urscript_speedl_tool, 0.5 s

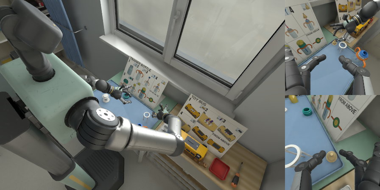R 187 1062 649, -29 68 67, 89 -6 45, 35, tips 0 -27 145, 23 103 129, 0 25 146, -23 101 130. L -32 921 668, 79 61 3, 4 -1 -100, 33, tips 0 26 145, 23 -103 129, 0 -25 147, -23 -103 129. Base. Camera 1139, 5 79 61, 100 -7 0

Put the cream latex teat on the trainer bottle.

speedl(in_tool([-0.016, -0.008, 0.021, 0.00, 0.00, 0.01]), a=5) # right
rq_move(204) # right
set_thumb([0.000, 0.008, 0.001]) # right
set_index([0.000, 0.000, 0.000]) # right
set_middle([0.000, -0.011, 0.000]) # right
set_ring([0.000, 0.000, 0.000]) # right
speedl(in_tool([0.000, 0.000, 0.000, 0.00, 0.00, 0.00]), a=5) # left
rq_move(189) # left
set_thumb([0.000, 0.000, 0.000]) # left
set_index([0.000, 0.000, 0.000]) # left
set_middle([0.000, 0.000, 0.000]) # left
set_ring([0.000, 0.000, 0.000]) # left
set_base([0.000, 0.000, 0.000])
